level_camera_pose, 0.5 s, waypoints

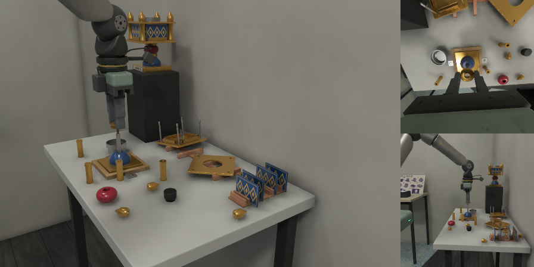R -196 240 786, 0 100 0, 57 0 -82, 32. Base. Camera 357, 0 32 95, 100 -1 0
R451560446500600500557500418032 B500500500

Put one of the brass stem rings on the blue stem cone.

R451567446500600500557500418001
